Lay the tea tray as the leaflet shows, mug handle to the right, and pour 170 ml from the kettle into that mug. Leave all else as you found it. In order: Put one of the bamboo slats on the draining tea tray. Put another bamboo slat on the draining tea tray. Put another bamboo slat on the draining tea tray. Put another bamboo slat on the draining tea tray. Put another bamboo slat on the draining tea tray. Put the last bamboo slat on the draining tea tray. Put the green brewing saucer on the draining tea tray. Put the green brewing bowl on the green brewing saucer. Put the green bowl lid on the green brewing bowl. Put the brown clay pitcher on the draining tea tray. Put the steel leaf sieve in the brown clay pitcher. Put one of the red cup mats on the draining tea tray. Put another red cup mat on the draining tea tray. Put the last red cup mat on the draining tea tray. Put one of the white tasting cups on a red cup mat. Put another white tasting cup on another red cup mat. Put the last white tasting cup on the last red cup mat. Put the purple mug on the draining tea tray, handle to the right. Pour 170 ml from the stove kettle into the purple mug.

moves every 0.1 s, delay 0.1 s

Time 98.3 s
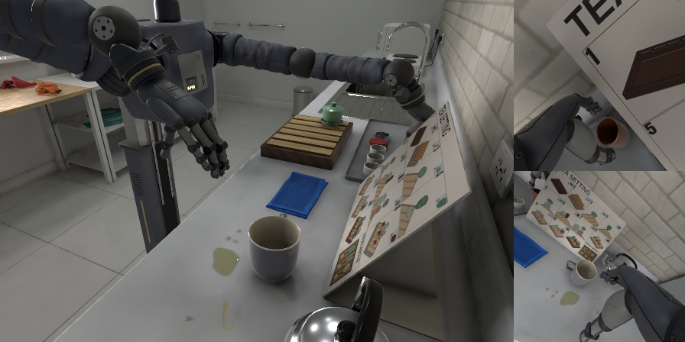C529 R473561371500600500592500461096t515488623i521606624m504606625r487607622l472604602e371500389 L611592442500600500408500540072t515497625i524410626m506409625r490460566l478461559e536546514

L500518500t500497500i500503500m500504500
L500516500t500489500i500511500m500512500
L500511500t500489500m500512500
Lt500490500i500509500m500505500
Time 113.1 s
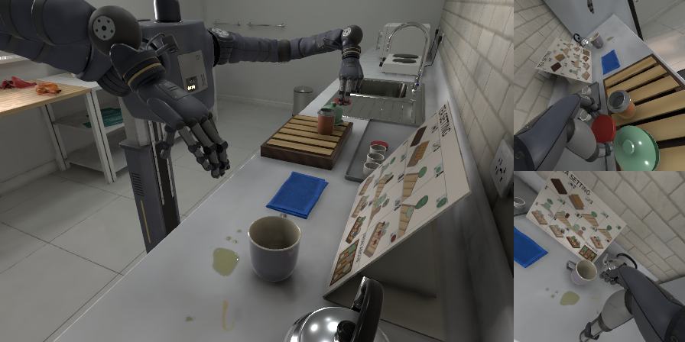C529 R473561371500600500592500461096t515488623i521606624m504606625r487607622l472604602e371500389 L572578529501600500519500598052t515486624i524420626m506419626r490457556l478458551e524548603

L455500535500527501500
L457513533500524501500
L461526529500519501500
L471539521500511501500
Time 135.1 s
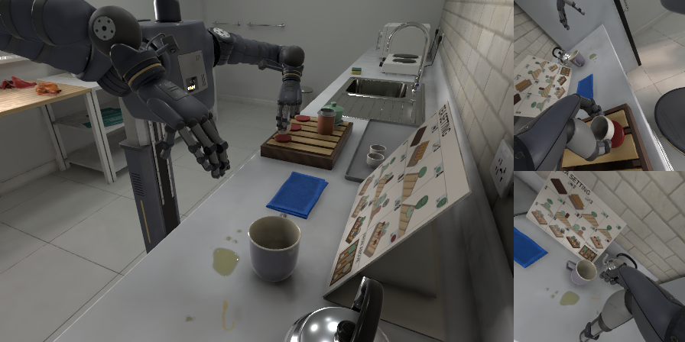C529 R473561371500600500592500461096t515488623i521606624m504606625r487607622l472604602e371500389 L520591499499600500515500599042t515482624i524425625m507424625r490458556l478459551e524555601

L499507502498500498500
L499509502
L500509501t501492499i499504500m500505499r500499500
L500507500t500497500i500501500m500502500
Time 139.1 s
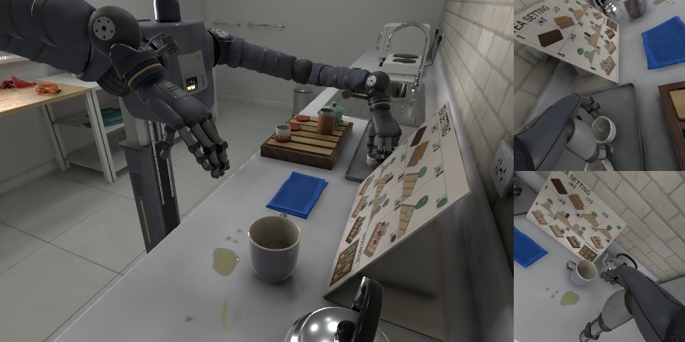C529 R473561371500600500592500461096t515488623i521606624m504606625r487607622l472604602e371500389 L590606470500600500489500599052t515487624i524419625m507419626r490460566l478461559e541561555

L500501500t500501500i500501500m500501500r500500501
Lt500496500i500505500m500505500r500500499
Lt500498500i500503500m500503500r500500499
Lt500495500i500504500m500504500
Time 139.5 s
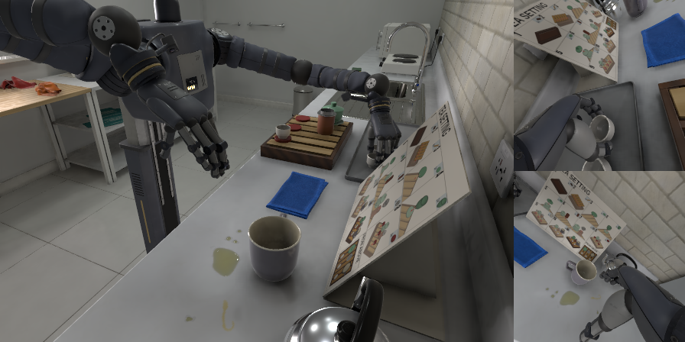C529 R473561371500600500592500461096t515488623i521606624m504606625r487607622l472604602e371500389 L590608470500600500489500599046t515484624i524423625m507423625r490460566l478461559e541562555

Lt500497500i500502500m500502500
L500498500t500492499i499503499m500504499r500500498l501500498
L500492500t500488498i499504499m500505498r500500497
L499483501l501500497
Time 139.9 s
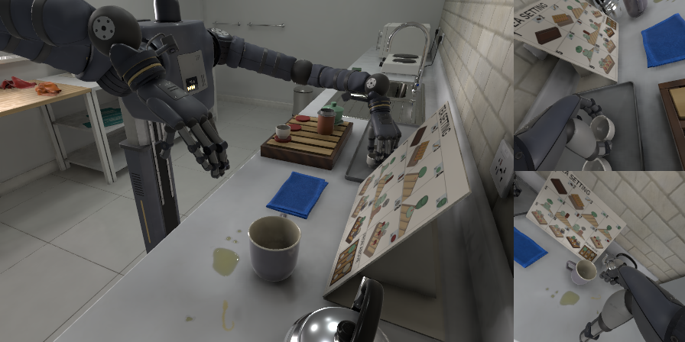C529 R473561371500600500592500461096t515488623i521606624m504606625r487607622l472604602e371500389 L590608470500600500489500599044t515483625i524425625m507424626r490460565l479461559e541561555

L496468504t501488498i500506499m500507498r500500497
L492456508r500500497l500500498
L484450516500501500500l500500498
L474453525500503500500r500500497l500499498e499480533
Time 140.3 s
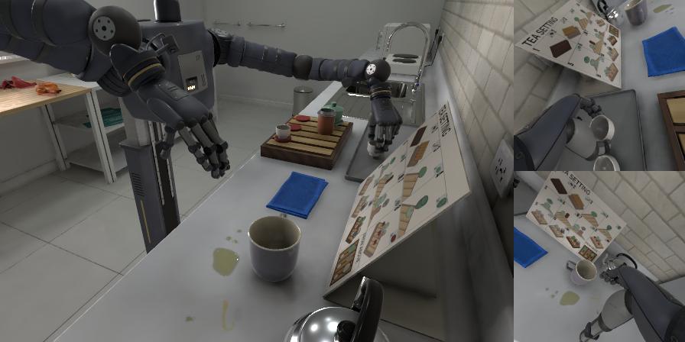C529 R473561371500600500592500461096t515488623i521606624m504606625r487607622l472604602e371500389 L589595471500600500489500599042t515482624i524425625m507424625r490460561l479461556e542557558

L465464533500505501500
L459474539500506501500m499507499r500499497l500499498
L457482542500507501500
L456486543500507501500
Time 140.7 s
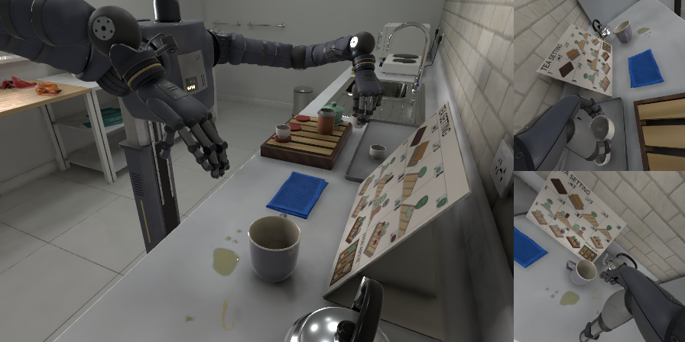C529 R473561371500600500592500461096t515488623i521606624m504606625r487607622l472604602e371500389 L574578485501600500495500600042t515482624i524426625m507424625r490460559l479459553e539551576

L454488543500507501500r500499499l500499498
L454488543501507501500e475490545
L454490543501507501500e471489544
L455494543500507501500r499499499e466488544
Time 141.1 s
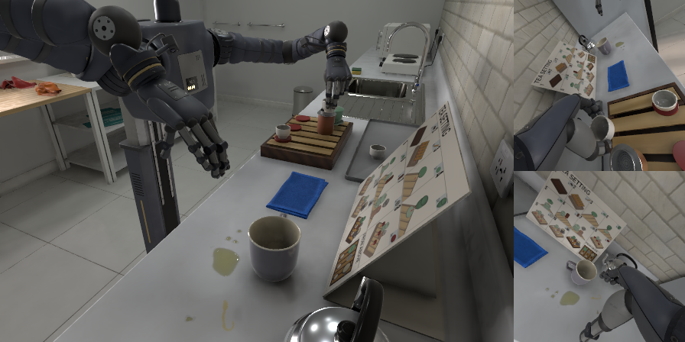C529 R473561371500600500592500461096t515488623i521606624m504606625r487607622l472604602e371500389 L555573503501600500506500600042t515482624i524426625m506425626r490459557l478458551e529548596

L457508541500506501500
L461523537500505502500
L472536526
L484543515500501501500
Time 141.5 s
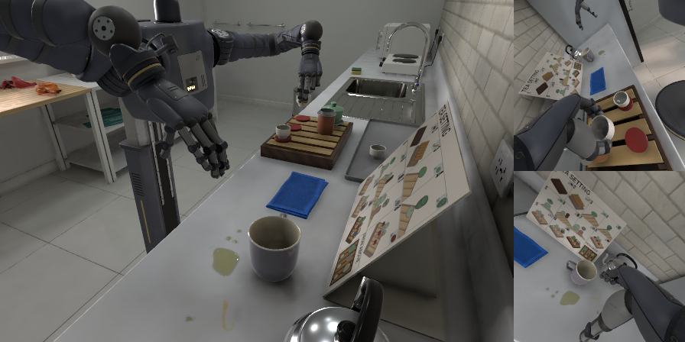C529 R473561371500600500592500461096t515488623i521606624m504606625r487607622l472604602e371500389 L536576520501600500514500599042t515482624i524426625m506425626r490458556l478458551e512544615

L494536506
L499523502
L500510501
hold
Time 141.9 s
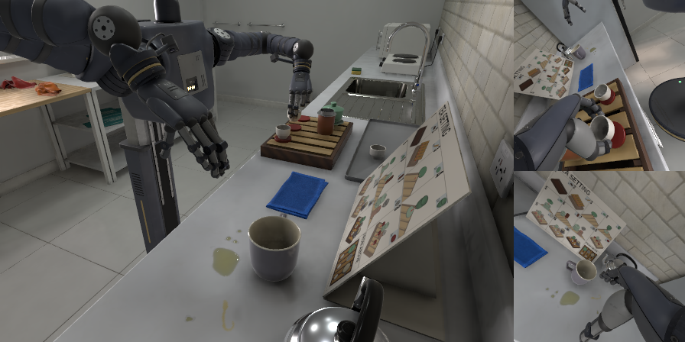C529 R473561371500600500592500461096t515488623i521606624m504606625r487607622l472604602e371500389 L532590524500600500515500599042t515482624i524426625m506425626r490458556l478458551e505543619

L500500500
hold
hold
hold
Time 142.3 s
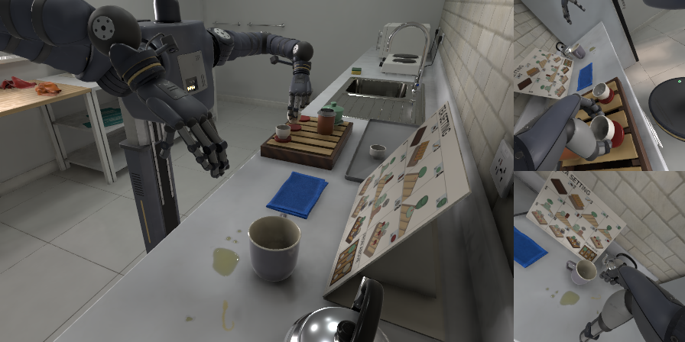C529 R473560371500600500592500461096t515488623i521606624m504606625r487607622l472604602e371500389 L532591524500600500515500599042t515482624i524426625m506425626r490458556l478458551e505543619

L500503500499500499500
L499507501499500498500
L499509501
L499509500t500491499i499504500m500505499r500499500
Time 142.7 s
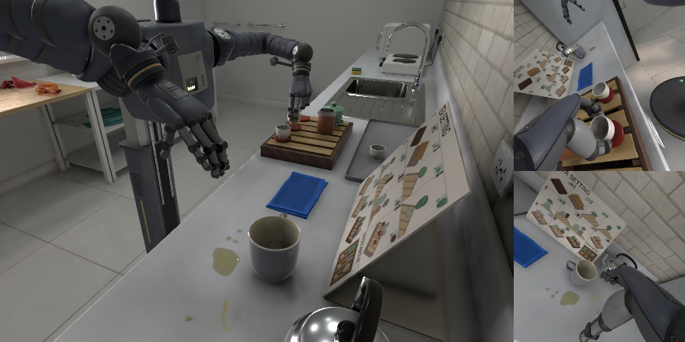C529 R473561371500600500592500461096t515488623i521606624m504606625r487607622l472604602e371500389 L532593524501600499515500599042t515482624i524426625m506425626r490458556l478458551e504543620

L500506500t500497500i500501500m500502500
L500503500t500501500i500499500m500499500r500501500
L500502500t500502500i500498500m500498500r500501500
Lt500503500i500497500m500497500
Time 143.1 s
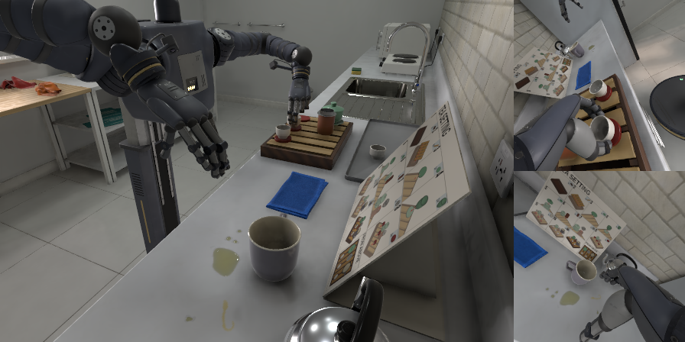C529 R473561371500600500592500461096t515488623i521606624m504606625r487607622l472604602e371500389 L532595524501600499515500599044t515483624i524425625m506424626r490458556l478458551e504543620

L500500500t500504500i500496500m500496500
Lt500507500i500492500m500492500r500500503l500502504
Li500493500r500501504l500501503
Lr500501508l501502506
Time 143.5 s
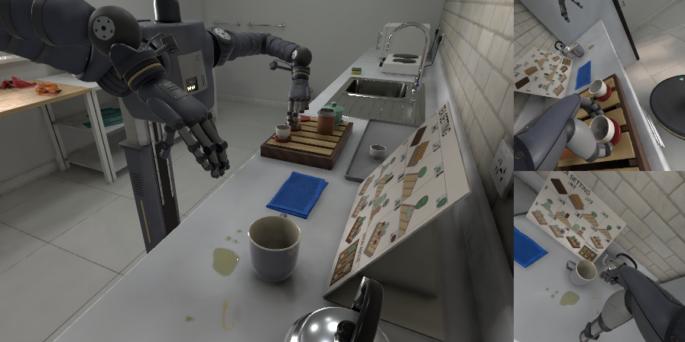C529 R473561371500600500592500461096t515488623i521606624m504606625r487607622l472604602e371500389 L532596524502600499515500599053t515488624i524420625m506419626r490458557l478459551e504543620

Ll501501503
L500498500l500500502
L500492500r500500502l500500502
L501483499
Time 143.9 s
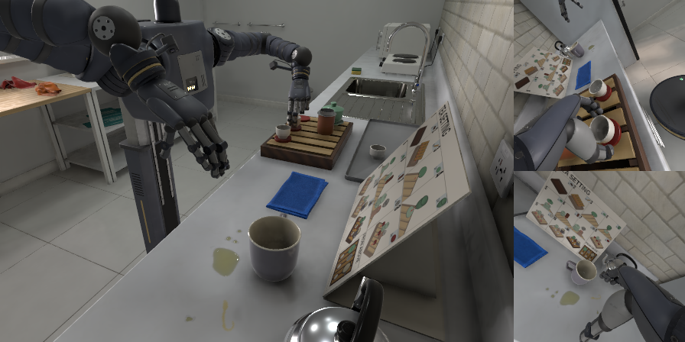C529 R473561371500600500592500461096t515488623i521606624m504606625r487607622l472604602e371500389 L532595524502600499515500599061t515491624i524415625m506415626r490460564l478461557e504543620

L507469496r500500501
L515459491l501500502
L531464482
L545477473e541513465
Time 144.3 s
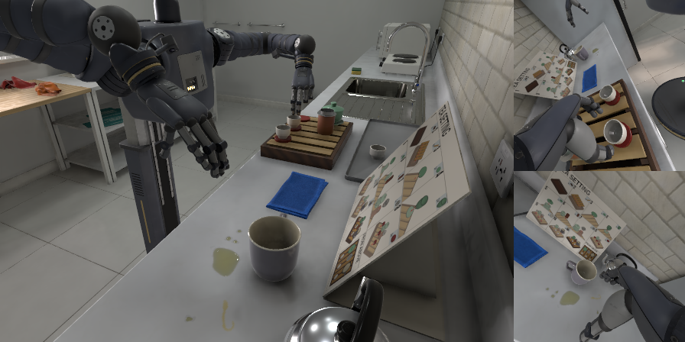C529 R473560371500600500592500461096t515488623i521606624m504606625r487607622l472604602e371500389 L535583523502600499515501599062t515492624i524415625m506415626r490460566l478461559e508543617

L553491468500500501500e543512457
L556500467e539511454
L555503467
L555504467
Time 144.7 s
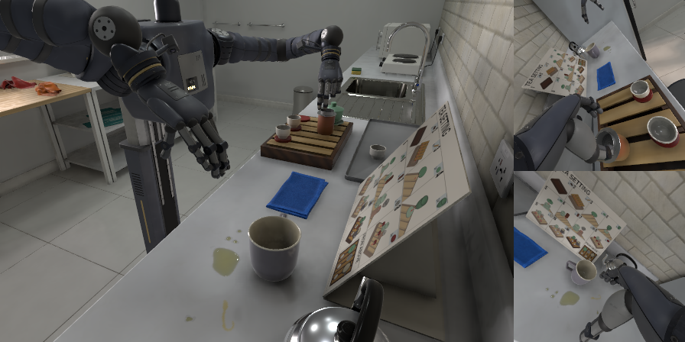C529 R473561371500600500592500461096t515488623i521606624m504606625r487607622l472604602e371500389 L557577510500600499515501599062t515492624i524415625m506415626r490460566l479461560e526549600

L555505467501500500500
L556507467
L554515468
L548526471e514498447
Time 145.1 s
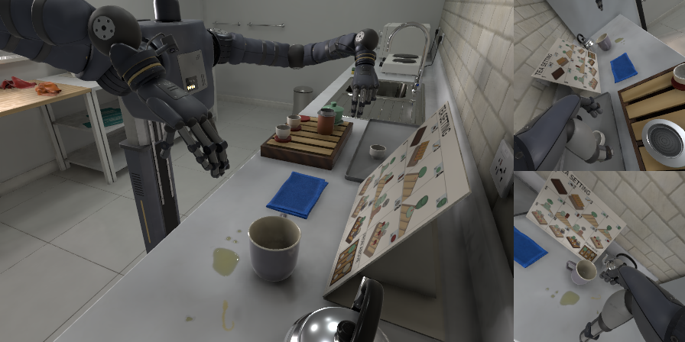C529 R473561371500600500592500461096t515488623i521606624m504606625r487607622l472604602e371500389 L581579496499600500515500599062t515492624i524415625m506414626r490460566l479461560e539551577

L536538480
L523544489
L511538496
L504525499
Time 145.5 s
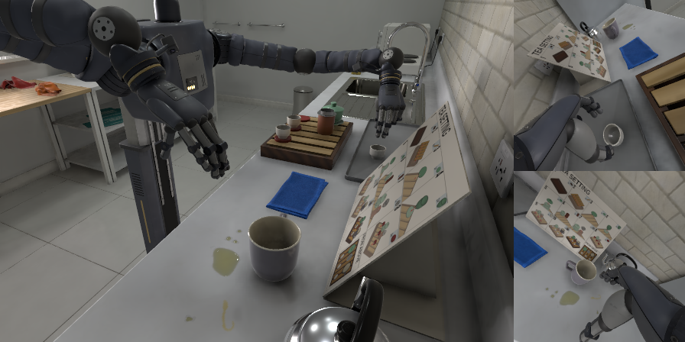C529 R473561371500600500592500461096t515488623i521606624m504606625r487607622l472604602e371500389 L597593487499600500515500599062t515492624i524415625m506414626r490460566l479461560e543553557

L501512500
hold
hold
L499504500
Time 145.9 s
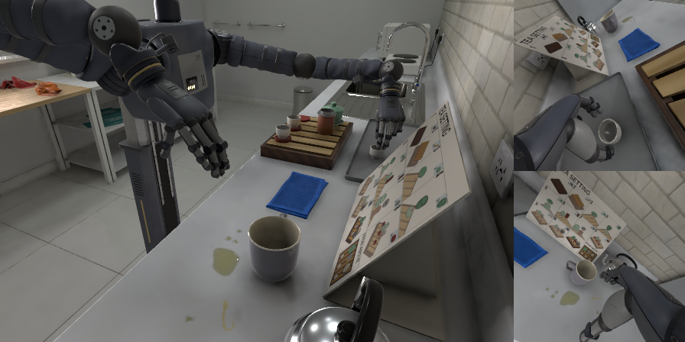C529 R473560371500600500592500461096t515488623i521606624m504606625r487607622l472604602e371500389 L598600486500600500515500599062t515492624i524415625m506414626r490460566l479461560e542556556

L498509500
L499513500
L500515500t500496500i500505500m500504499
L499514500t500488500i500512500m500512499
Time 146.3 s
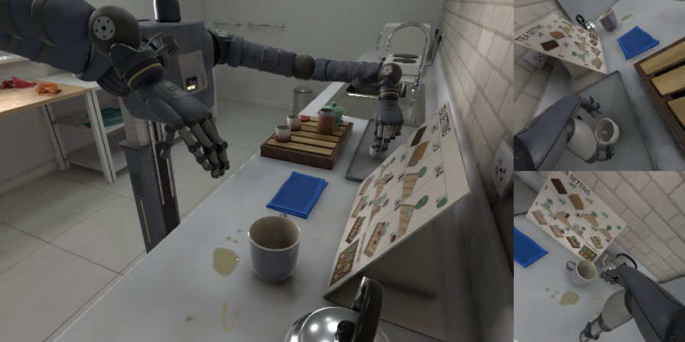C529 R473561371500600500592500461096t515488623i521606624m504606625r487607622l472604602e371500389 L597603486500600500515500599062t515492624i524415625m506414626r490460566l479461560e542558556

L500510500t500495500i500502500m500502499l500500499
L500504500i500502500m500502500l500501500
Lt500497500i500504500m500504500
Li500505500m500504500
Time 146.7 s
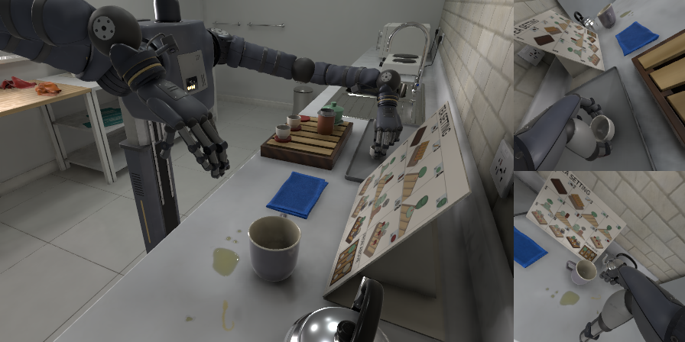C529 R473561371500600500592500461096t515488623i521606624m504606625r487607622l472604602e371500389 L597608486500600500515500599049t515485624i524421625m506420625r490460566l479461559e541560556

Lt500496500i500504500m500505500
Lt500498500i500501500m500501500l500499500
Lt500493499i499503500m500502500r500500499l500499499
L500498500t500489498i499505499m500504499r500500497l501500497
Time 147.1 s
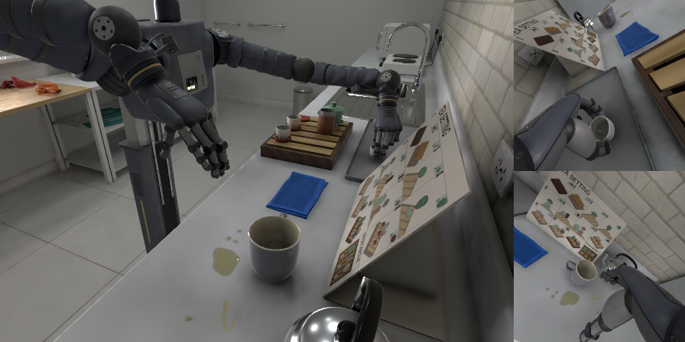C529 R473561371500600500592500461096t515488623i521606624m504606625r487607622l472604602e371500389 L597608486500600500515500599044t515484625i524425626m506424625r490460566l479461560e541560556

L500492500t501488498m500505499l501500497
L500482501t501488498i499507499m500507498r500500497
L498466503r500500497l501499497
L495452506e503480513
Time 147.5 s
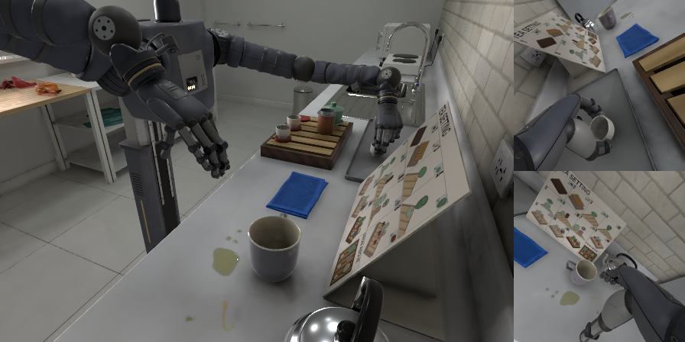C529 R473561371500600500592500461096t515488623i521606624m504606625r487607622l472604602e371500389 L597604486500600500515500599042t515482624i524425625m506424625r490460563l479461557e542558556

L488445514r500500497l500500498e502477523
L481446523500501500500r500499497l500500498e498481532
L472455533500506500500e494486539
L466467541500510501500
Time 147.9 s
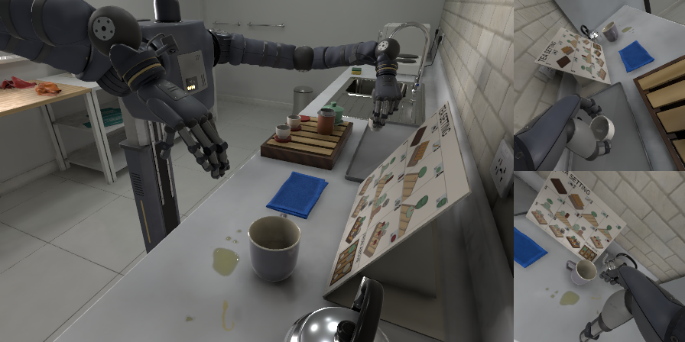C529 R473561371500600500592500461096t515488623i521606624m504606625r487607622l472604602e371500389 L592582492501600500516500599042t515482624i524426626m506424625r490460559l479460554e542550566

L462481547500513501500r500499498l500499498
L459491550500514501500
L458499551500514501500
L458503551500514501500r499499499l500499499e472499547
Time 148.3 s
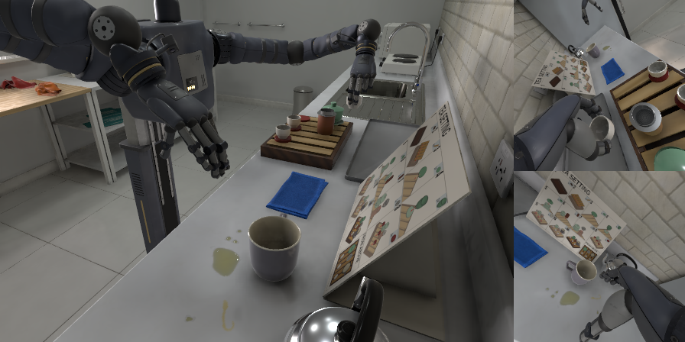C529 R473561371500600500592500461096t515488623i521606624m504606625r487607622l472604602e371500389 L576572511501600500533500595042t515482624i524426626m506424625r490458557l479459552e535548586

L458504550500514501500e469496545
L458505550500514501500e466493543
L458509550501513501500e462489542
L460516547501513501500
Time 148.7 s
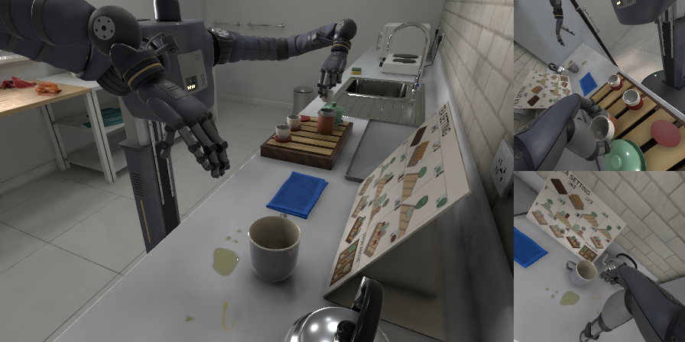C529 R473561371500600500592500461096t515488623i521606624m504606625r487607622l472604602e371500389 L557573532501600500551500586042t515482624i524426626m506424625r490458556l478458551e521547606

L469529537500509501500
L480538525500505501500
L490534513
L497524504
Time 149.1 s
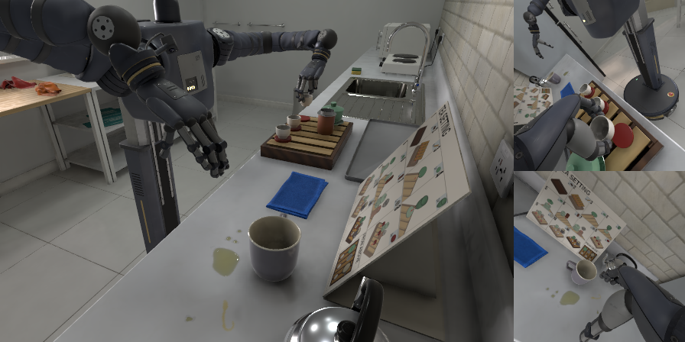C529 R473560371500600500592500461096t515488623i521606624m504606625r487607622l472604602e371500389 L543584548501600500562499578042t515482624i524426626m506424625r490458556l478458551e506542619

L499512500
L500503500
hold
hold
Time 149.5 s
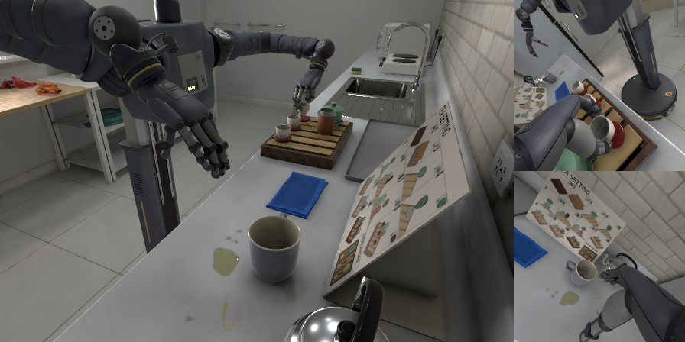C529 R473561371500600500592500461096t515488623i521606624m504606625r487607622l472604602e371500389 L543591549500600500562500578042t515482624i524426626m506424625r490458556l478458551e504542620

L501504501500500501500
L501508501500500502500
L501509501
L501508500t500491499i500505499m500505499
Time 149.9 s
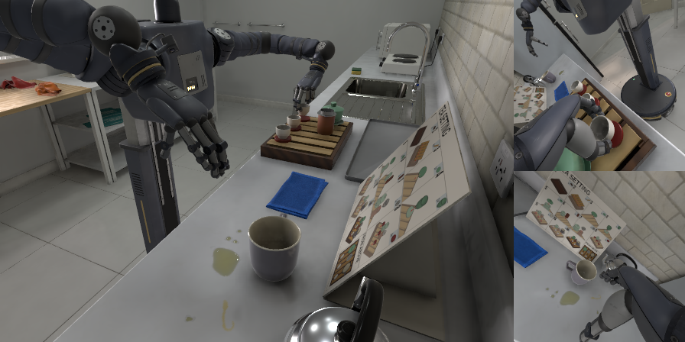C529 R473561371500600500592500461096t515488623i521606624m504606625r487607622l472604602e371500389 L543593550499600500562500578042t515482624i524426626m506424625r490458556l478458551e505543620

L500506500t500497500i500502500m500502500
L500504500t500501500i500499500m500499500
Lt500502500i500497500m500498500
Lt500503500i500496500m500496500
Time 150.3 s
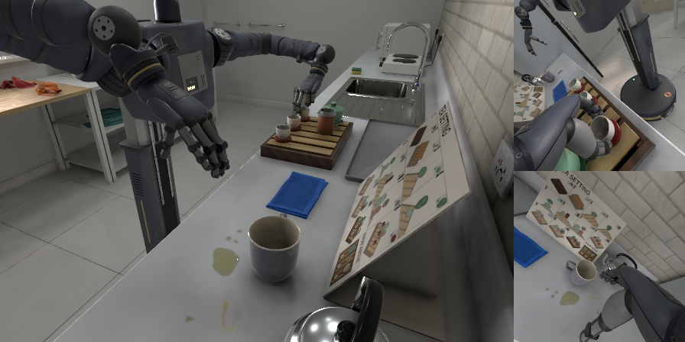C529 R473561371500600500592500461096t515488623i521606624m504606625r487607622l472604602e371500389 L543595550499600500562501578044t515483625i524425626m506424625r490458556l478458551e505543619

Lt500504500i500496500m500496500
Lt500507500i500491500m500493500r500500503l500501504
Lr500501504l500501503
Li500495500r500502507l501502506
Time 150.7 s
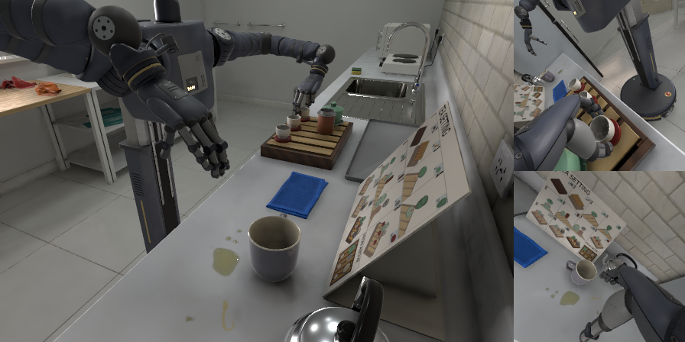C529 R473561371500600500592500461096t515488623i521606624m504606625r487607622l472604602e371500389 L543596550499600500562501578054t515488625i524420626m506418625r490458557l478459552e505543619

L499499500l501501503
L500493500r500499503l500500503
L501485499500499500500r500500502l500500502
L504475495500495500500r500500502l501501502
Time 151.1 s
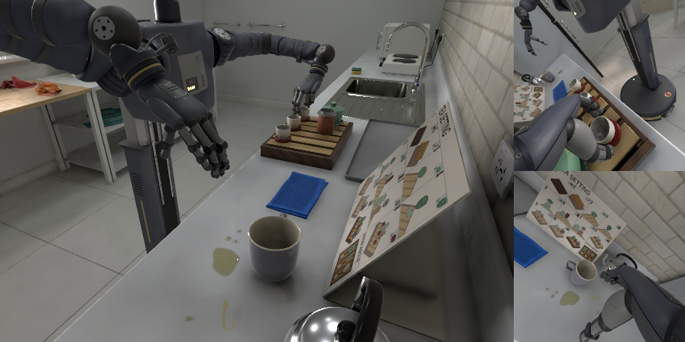C529 R473561371500600500592500461096t515488623i521606624m504606625r487607622l472604602e371500389 L543594550499600500562501578062t515492624i524415626m506415625r490459563l478460557e505543619

L509469489500490500500l501501502
L514469482500483500500
L518472477500478500500r500501501
L520475475500476500500
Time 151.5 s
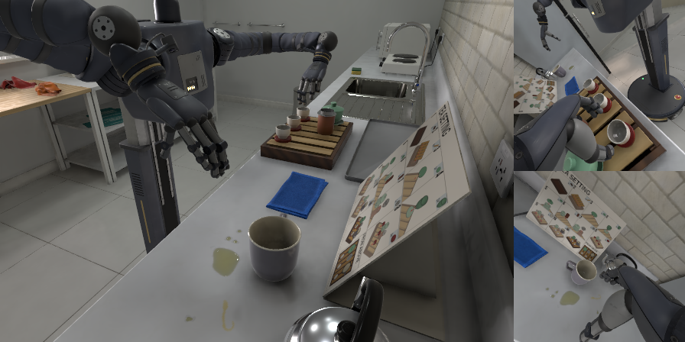C529 R473561371500600500592500461096t515488623i521606624m504606625r487607622l472604602e371500389 L547582545499600500550500587062t515492624i524415626m506415625r490459565l479461559e507543618

L520476476500475499500
L519475476500475499500
L519474475500475499500
L520475475500475500500e515496488
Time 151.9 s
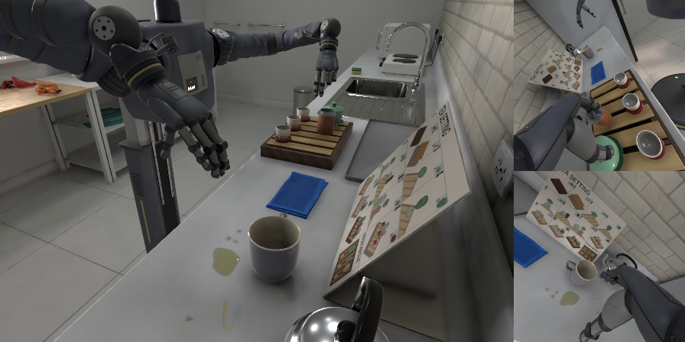C529 R473561371500600500592500461096t515488623i521606624m504606625r487607622l472604602e371500389 L556571535499600500515500599062t515492624i524415626m506415625r490460566l479461559e512544614

L520476476500475500500e516495486
L518478477500477499500
L515480480500480499500
L511485486500485500500
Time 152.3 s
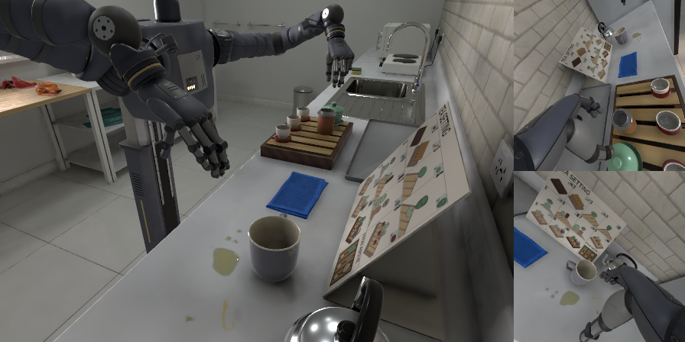C529 R473561371500600500592500461096t515488623i521606624m504606625r487607622l472604602e371500389 L564561524500600500479500598062t515492624i524415626m506415625r490460566l479461559e520542608

L507491492500491500500
L503497496
hold
hold
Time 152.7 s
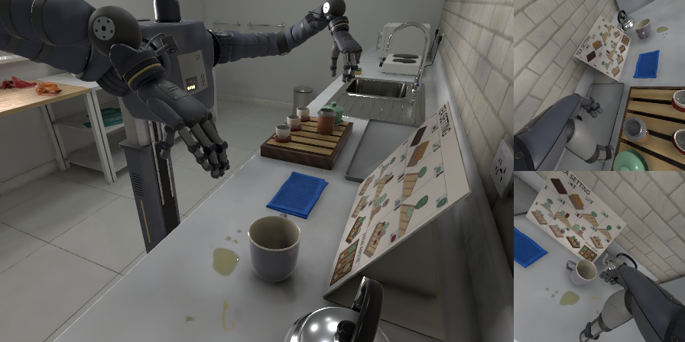C529 R473561371500600500592500461096t515488623i521606624m504606625r487607622l472604602e371500389 L568556520500600500464500593062t515492624i524415626m506415625r490460566l479461559e524542604

hold
L500499500500499500500
Rt500499500i500502500
Rt500493497i500508496m500504498r500502499
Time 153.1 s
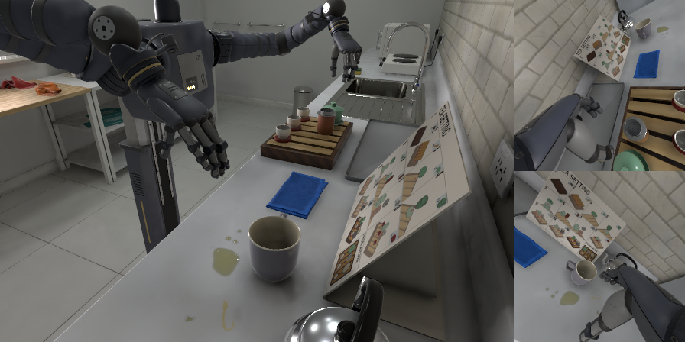C529 R473561371500600500592500461096t515488623i521606624m504606625r487607622l472604602e371500389 L568556520500600500463500593062t515492624i524415626m506415625r490460566l479461559e524542604

Rt500485492i500515491m500513493r500509495l500505497
Rt501480486i500521485m500518488r500517489l499512491
Rt498483487i500518486m500518486r500518487l499515488
Rt500490491i500512489m500512490r500511491l498515486
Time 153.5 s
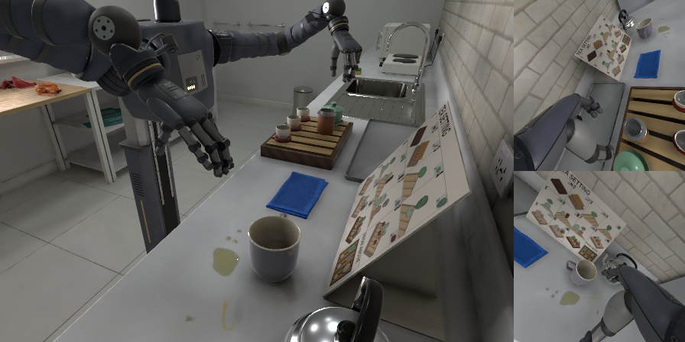C529 R473561371500600500592500461096t515474616i521619618m504618619r487616617l472609599e371500389 L568556520500600500463500593062t515492624i524415626m506415625r490460566l479461559e524542604

Rt500493493i500505494m500507494r500509493
Ri500502498r500505496l499506493
Rl499503496
hold
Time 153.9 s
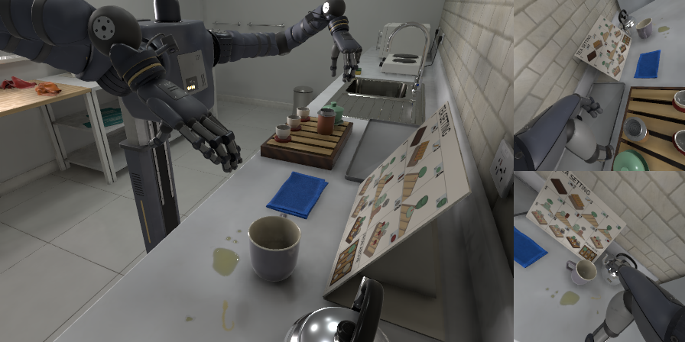C529 R473561371500600500592500461096t515464606i521630607m504630608r487630606l470623586e371500389 L568556520500600500463500593062t515492624i524415626m506415625r490460566l479461559e524542604

R500501498501501500500e500505497
R500504495502503500500e499512493
R500507492503505500500e500519489 L500500500
R501510489503507500500e501526485
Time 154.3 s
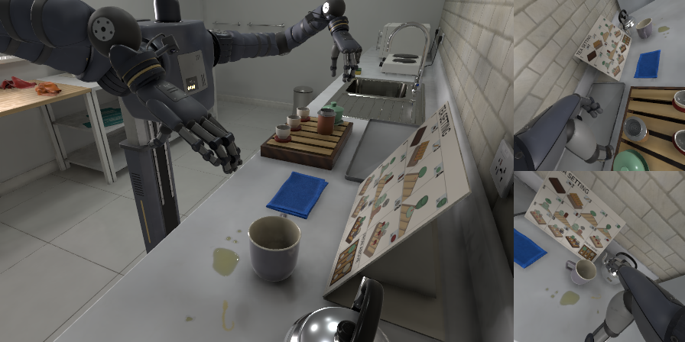C529 R473561370500600501591500459096t515464606i521630607m504631608r487631605l470623586e371502387 L568556520500600500463500593062t515492624i524415626m506415625r490460566l479461559e524542604

R504513488504509501500e504532481
R507516487504510501500e509536479
R511518487504511501500e514542477
R516518488504512502500e520542476
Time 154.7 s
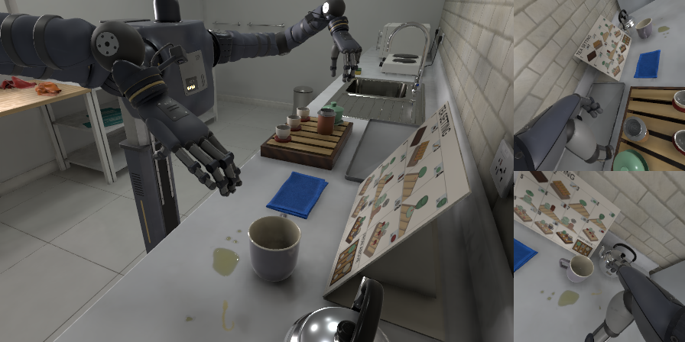C529 R475567366500600507585504448096t515464606i521630607m504631608r487631605l470623586e373515380 L568556520500600500463500593062t515492624i524415626m506415625r490460566l479461559e523542604

R521517490503513503500e530542475
R526515492502513503500e536539477
R531511495500513502500e541533480
R532508498498512502500e545529482
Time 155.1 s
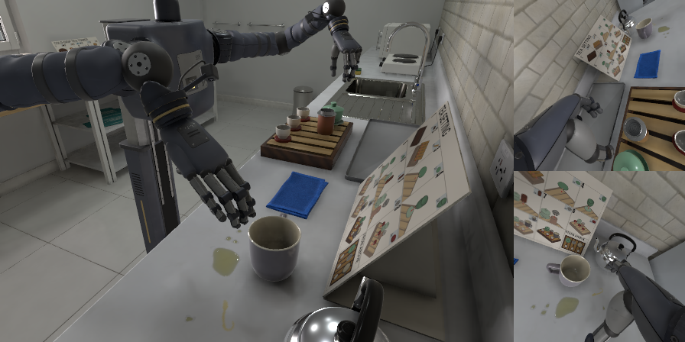C529 R483574361499599513573510433096t515464606i521630607m504631608r487631605l470623586e385533370 L568556520500600500463500593062t515492624i524415626m506415625r490460566l479461559e523541604

R533502500496512502500e547521486
R533497502495512501500e547515490
R530493503494510500500e544510494
R526493504494509500500e537505496
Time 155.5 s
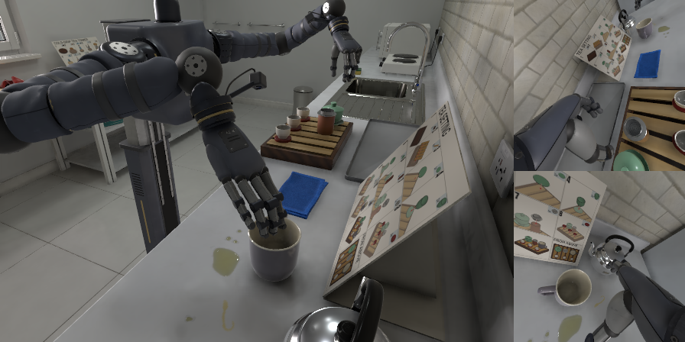C529 R498575361499600509559508420096t515464606i521630607m504631608r487631605l470623586e405543364 L568556520500600500463500593062t515492624i524415626m506415625r490460566l479461559e523541604

R521491504495508499500
R516492504496505499500
R510495502497503500500
R504498501
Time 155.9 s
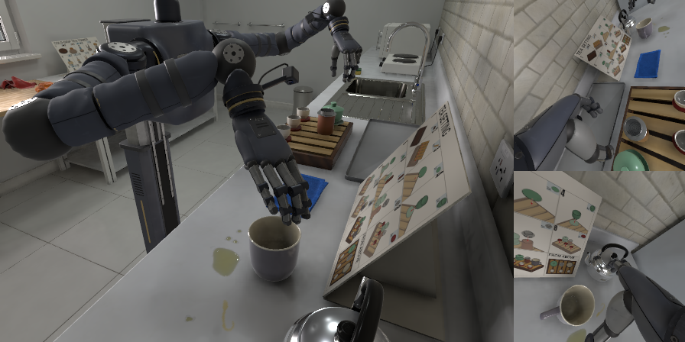C529 R508572362500600502550501413096t515464606i521630607m504631608r487631605l470623586e419545363 L568556520500600500463500593062t515492624i524415626m506415625r490460566l479461559e523542604

hold
hold
hold
Rt500501501i500498501m500499501r500499501l501500500
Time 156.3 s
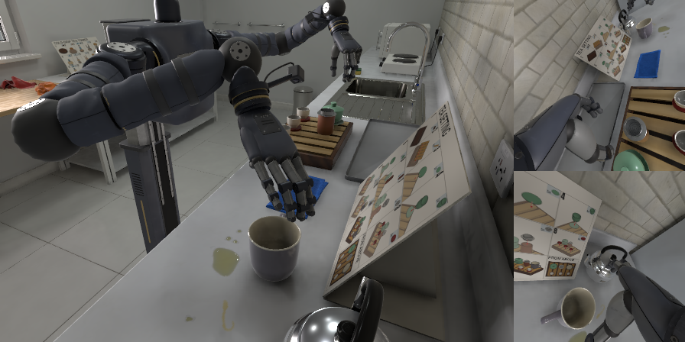C529 R509571363500600500548500413096t515464606i521630607m504631608r487631605l470623586e421545363 L568556520500600500463500593062t515492624i524415626m506415625r490460566l479461559e523542604

R500506500t500507507i500490508m500490508r500490508l502491509
R499514500t500512510i500487510m500488510r500488510l502489511
R499525500i500488509m500488509r500487509l501490509
R499532500499500499500t500508506i500495504m500495504r500495504
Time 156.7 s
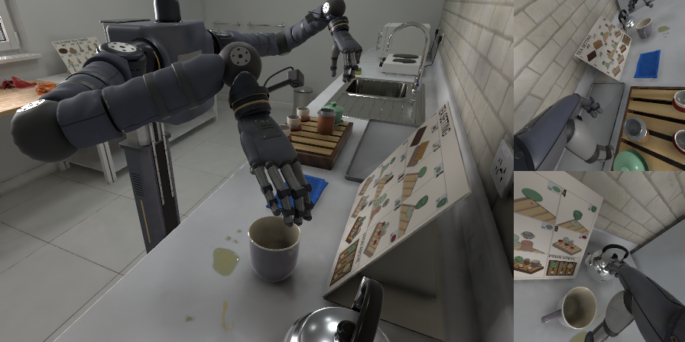C529 R509574363500600500549501413096t515470612i521622614m504623615r487623611l472615594e420546363 L568556520500600500463500593062t515492624i524415626m506415625r490460566l479461559e523542604

R500528500t500505503i500496503m500495503r500495503
R500518500t500504502i500496502m500496502r500497502
R500509500t500503502i500497502m500498501r500497502
Rt500511503i500489504m500493502
